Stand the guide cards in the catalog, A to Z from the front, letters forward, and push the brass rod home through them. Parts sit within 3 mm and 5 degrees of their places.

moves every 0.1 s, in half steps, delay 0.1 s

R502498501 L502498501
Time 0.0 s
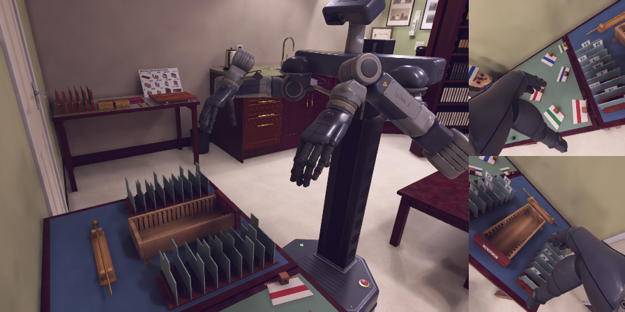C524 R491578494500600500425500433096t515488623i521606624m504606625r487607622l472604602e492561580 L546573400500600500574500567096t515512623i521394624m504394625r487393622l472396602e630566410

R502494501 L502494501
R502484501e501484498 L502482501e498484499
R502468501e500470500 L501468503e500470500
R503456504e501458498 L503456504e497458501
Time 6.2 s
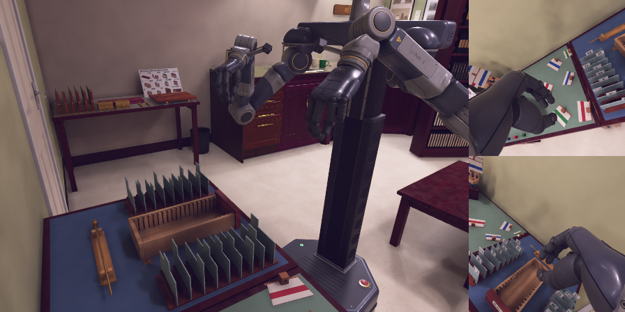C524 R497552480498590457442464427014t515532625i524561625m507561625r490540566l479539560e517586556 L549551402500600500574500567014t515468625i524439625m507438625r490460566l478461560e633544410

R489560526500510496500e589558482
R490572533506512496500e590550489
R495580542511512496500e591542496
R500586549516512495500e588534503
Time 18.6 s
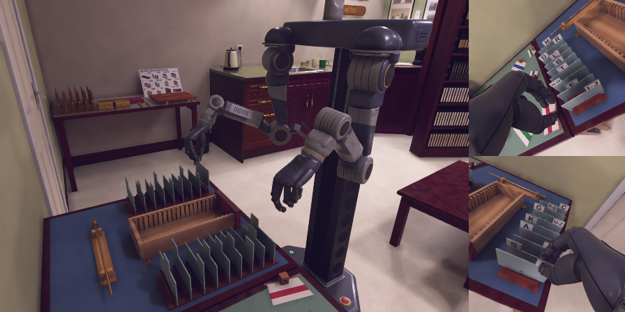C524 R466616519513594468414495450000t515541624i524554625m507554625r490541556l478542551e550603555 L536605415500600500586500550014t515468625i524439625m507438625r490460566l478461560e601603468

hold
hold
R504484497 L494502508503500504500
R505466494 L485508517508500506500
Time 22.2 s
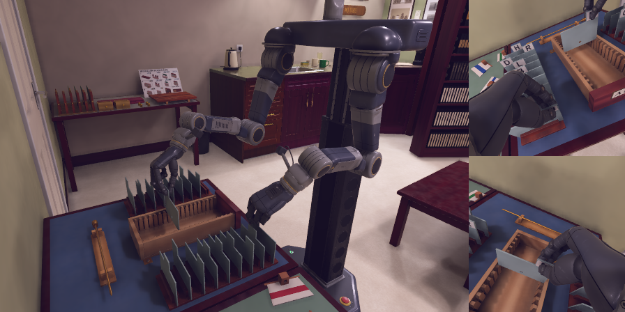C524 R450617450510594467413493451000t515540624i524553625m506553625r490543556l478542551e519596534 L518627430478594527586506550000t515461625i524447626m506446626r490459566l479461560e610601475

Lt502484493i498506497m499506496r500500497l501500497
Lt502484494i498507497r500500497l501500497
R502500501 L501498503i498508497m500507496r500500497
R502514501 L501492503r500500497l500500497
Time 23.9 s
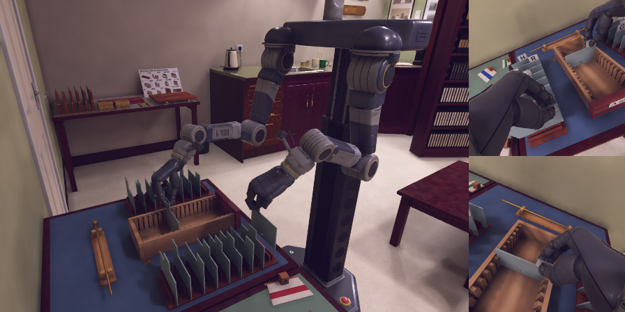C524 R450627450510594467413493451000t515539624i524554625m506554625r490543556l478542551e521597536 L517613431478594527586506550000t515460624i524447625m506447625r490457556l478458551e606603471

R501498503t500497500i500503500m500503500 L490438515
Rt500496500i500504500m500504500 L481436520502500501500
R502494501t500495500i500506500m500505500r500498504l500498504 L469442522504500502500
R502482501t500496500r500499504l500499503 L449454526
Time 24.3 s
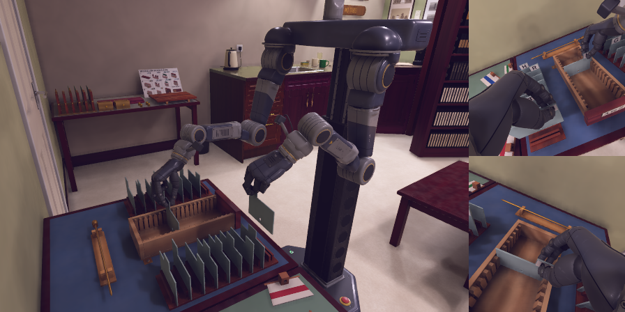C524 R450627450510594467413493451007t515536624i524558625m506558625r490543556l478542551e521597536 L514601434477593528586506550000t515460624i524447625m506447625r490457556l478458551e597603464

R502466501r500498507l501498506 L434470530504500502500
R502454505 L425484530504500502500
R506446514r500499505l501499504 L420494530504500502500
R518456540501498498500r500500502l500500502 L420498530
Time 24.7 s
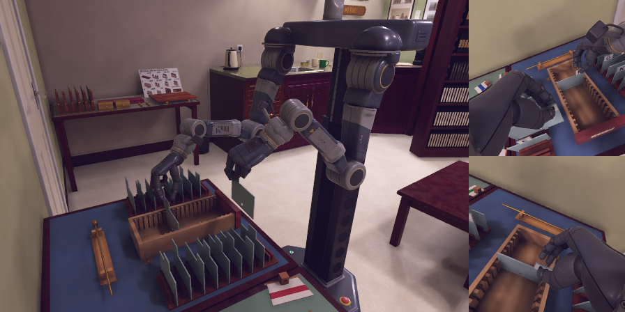C524 R450619451510594467413493452013t515533624i524562625m506561625r490540563l479539557e520597535 L498595440477592531586505550000t515460624i524447625m506447625r490457556l478458551e585602456

R527472567r500500502 L420498530502500501500
R535486587l500500501 L420498530503500504500
R540496596 L420500530503500504500
R541500597 L421504528
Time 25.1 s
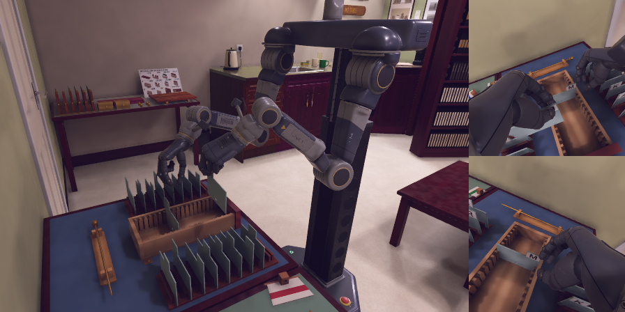C524 R457614466511594467413493451014t515533624i524562625m506561625r490540566l479539559e529601545 L480595446476591533586504550000t515460624i524447625m506447625r490457556l478458551e574599452

R541500597501498498500 L425510530501498503500
R541500597 L437522527503498504500
R539502593 L454532522
R531512576501500498500 L470546521
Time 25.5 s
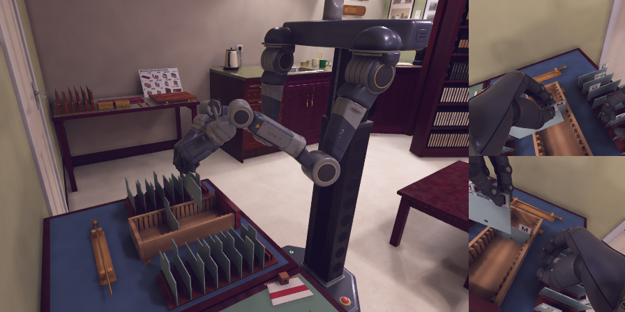C524 R465614487512594467413494450014t515533624i524562625m506561625r490540566l479539560e543603554 L464599452475591534586504551000t515460624i524447625m506447625r490457556l478458551e566596452

R524522555 L480556517
R514538529501498498500 L489552513
R505550512 L496540507
R501548503 L502528501500500500500
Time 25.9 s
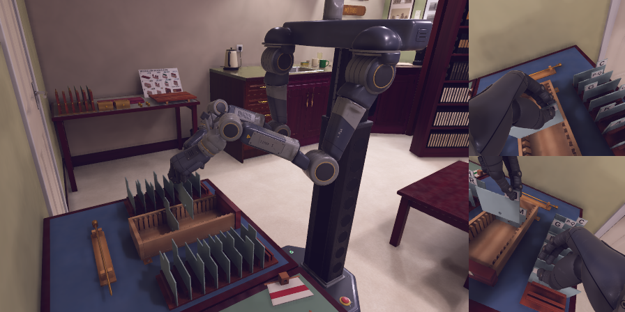C524 R469622498513594468414495450014t515533624i524562625m506561625r490540566l479539560e551603557 L460611456475591534586505551000t515460624i524447625m506447625r490457556l478458551e568597454

R500536500 L505518498
R502518501 L504508497
L503502499
hold
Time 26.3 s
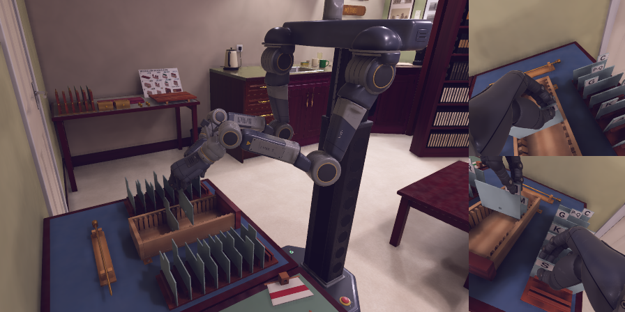C524 R469627498513594468414495450014t515533624i524562625m506561625r490540566l479539560e553603558 L460614455475591534586505551000t515460624i524447625m506447625r490457556l478458551e569597454

hold
hold
Lt501485495
R503498499
R501498498
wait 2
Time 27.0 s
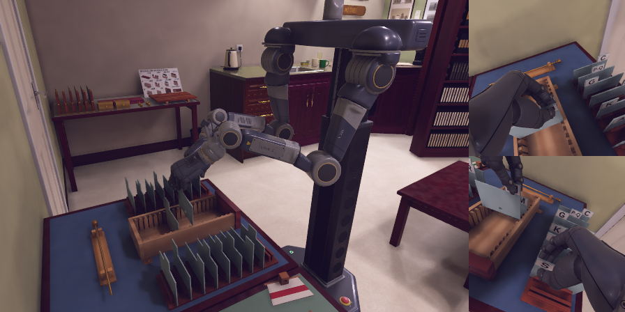C524 R469627498513594468414495450014t515533624i524562625m506561625r490540566l479539560e552603558 L460614455475591534586505551000t515460624i524447626m506446625r490457556l478458551e569597454

hold
Rt500505500i500495500m500496500 L503500499498500499500
L505500498496498498500
Rt500505500i499494500m500495500 L502502501493498496500
Rt500505500i499494500m500495500 L498508508491500496500
Rt500505500i500494500m500495500 L497510510491500496500
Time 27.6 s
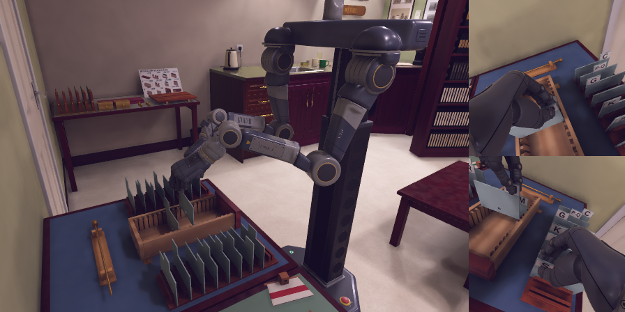C524 R469627498513594468414495450002t515538625i524555626m506555625r490540566l479539560e552603558 L460615456477593530586505551000t515460624i524447626m506446625r490457556l478458551e568597454

R501498498t500503500m500495500 L497510510
Rt501506498i499497499m500498499 L497506505498500499500
Rt501512495i498495497m500497497r500500497l500500498
R502500501t502518493i498493496m499495496l501500497 L503498499
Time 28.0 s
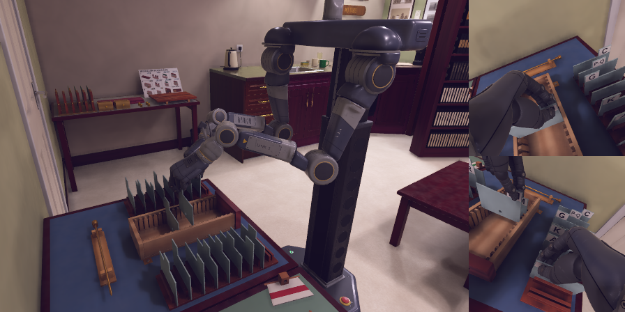C524 R469626497513594468414495450000t515539625i524553626m506553626r490540566l479539560e552603558 L459617457478594527586505551000t515460624i524447626m506446625r490457556l478458551e567596454

Rt502516493r500500497
Rt502515494i498491497m499493497r500500497l501501497
Rr500500497
R502496501r500500497l500500498 L502508501
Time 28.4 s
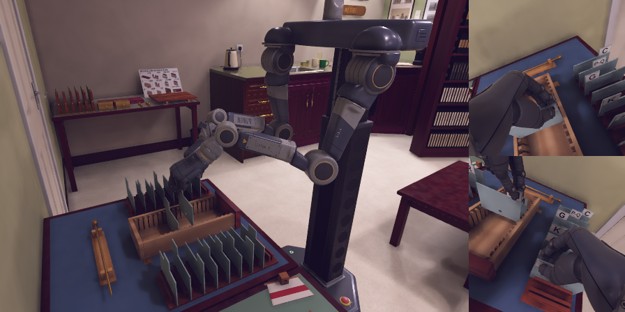C524 R469627498513594468414495450000t515541624i524553626m506554625r490540561l479540555e552603558 L459617457478594527586505551000t515460624i524447626m506446625r490457556l478458551e568597454

R501490498r500500497l500500498 L502522501
R501478498 L503532499
R502464501r500501497l500501498 L503536499
R502456501 L503534499
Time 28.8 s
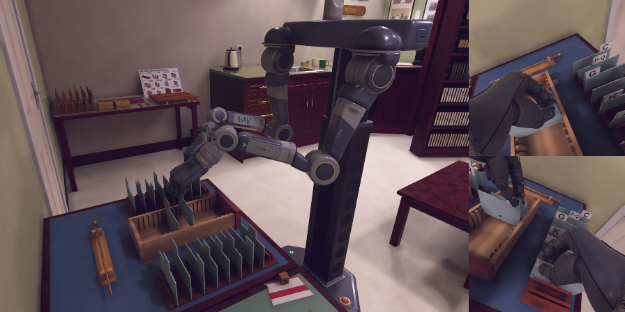C524 R469623497513594468414495450000t515540624i524553626m506553625r490540558l479540553e551603557 L459622457478594527586505551000t515460624i524447626m506446625r490457556l478458551e569597455

R502454501 L502524501
R502464501r499501499l500501499 L502514501
R502484501
hold
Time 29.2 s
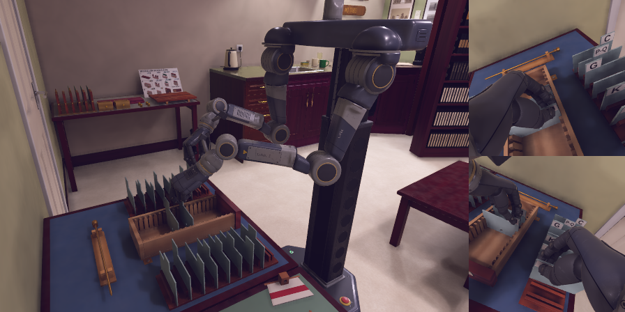C524 R469615498513594468414495450000t515540624i524553626m506554625r490542556l478541551e548603556 L459627457478594527586505551000t515459624i524447626m506446625r490457556l478458551e570598455

Rr500502499l500501499
hold
R501492498 Lt500493497i499504498m500504498
R504482496 Lt500501500i500501500m500501500
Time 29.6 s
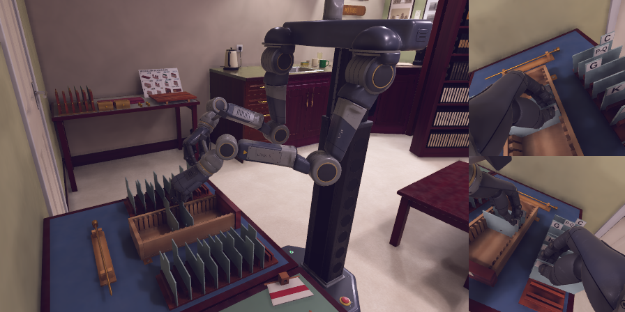C524 R469614497513594468414495450000t515540624i524553626m506554625r490543556l478542551e547603556 L459627457478594527586505551000t515460624i524447625m507446625r490457556l478458551e570598455

R505476494 Lt500501500i500498500m500498500
R505472494498502499500 Lt500502500i500497500m500497500
R505468494 L503498499t500503500i500496500m500496500
R505468494 Lt500506500i500494500m500494500r500501502l500501501
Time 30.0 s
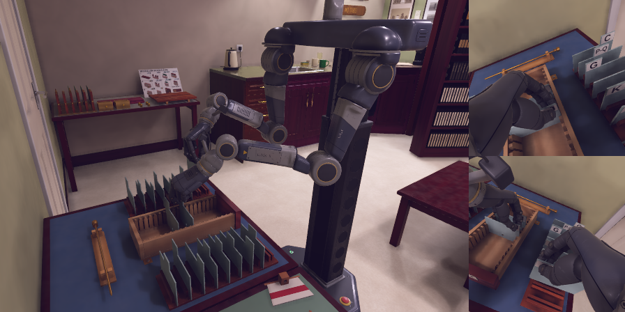C524 R469609496513594467413495451000t515540624i524553626m506554625r490543556l478542551e545603554 L459627457478594527586505551004t515463625i524444625m507443625r490457556l478458551e570598455

R505470494 L502486501r500503503l500500503
R504470491498500499500 L502472501r500502506l500501503
R504470488 L505458498r500501504l501502506
R503472486 L512448495r500500503
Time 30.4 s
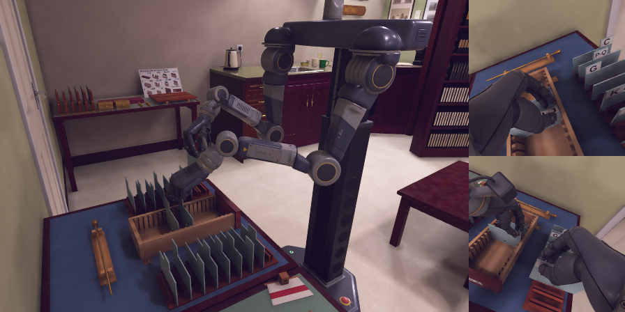C524 R470602494513593466413495451000t515540624i524553626m506554625r490543556l478542551e540603552 L460622457478594527586505551014t515467625i524439626m507439625r490460561l478460555e569597455

R499474479 L529452481r500500502l500500503
R494472468498500499500 L555468461500502500500r500500502l500500502
R486476448498502499500 L578484447r500500502
R475482425497502501500 L588494441r500500502
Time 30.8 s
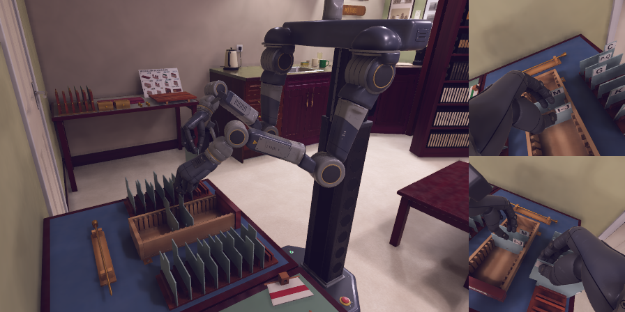C524 R468597486514593466413495451000t515540624i524553626m506554625r490543556l478542551e533602548 L471614449478594527586505551014t515468625i524439626m507439625r490460564l478461559e576600455

R466488407496502500500 L591498438r500500502
R460494402 L591498438
R458498401496502500500t501515495i498490496m500493496 L591498438
R458498401496502500500 L591500438498502499500
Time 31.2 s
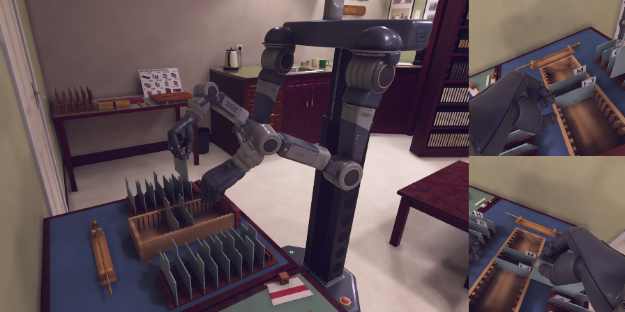C524 R459595465514592463412494452000t515540624i524553626m506554625r490543556l478542551e521598538 L491614435478594528586505551014t515468625i524439626m507439625r490460566l478461559e590603459

R460498400496502500500 L590500440
R460498400496502500500 L590498440
R460504402496502500500 L580504446
R462514405496502500500 L563514458
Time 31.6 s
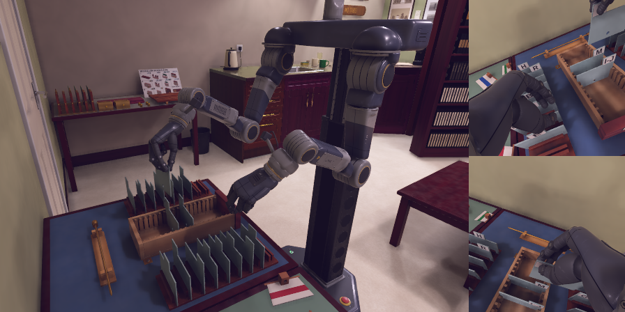C524 R450595442515591461412494453000t515540624i525552625m506554625r490543556l478542551e511589526 L510614422478594527586506550014t515468625i524439626m507439625r490460566l478461559e597603464

R471528419 L541528471
R483542440497502501500 L521544486
R495554460 L509550496
R503562477 L503544499
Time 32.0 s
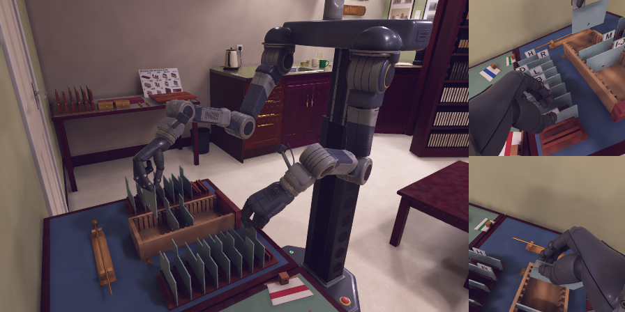C524 R446606426515590460411494454000t515540624i525552625m506554625r490543556l478542551e508584519 L516624417479594527586505550014t515468625i524439626m507439625r490460566l478461559e600603467

R505556489 L499528502
R504540500t503516494 L501512503
R502522505
R500508504
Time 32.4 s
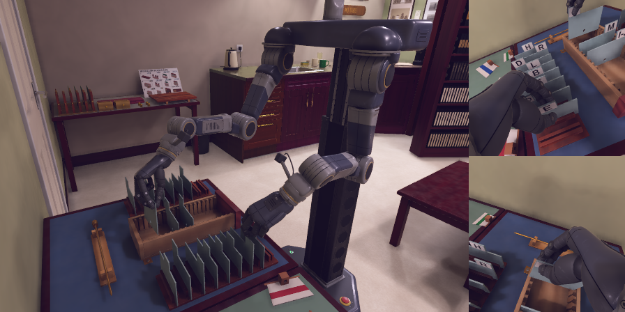C524 R446614426514590459411494454000t515540624i525552625m506554625r490543556l478542551e510585520 L516627417479594527586505550014t515468625i524439626m507439625r490460566l478461559e601603468

hold
hold
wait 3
R500498504
hold
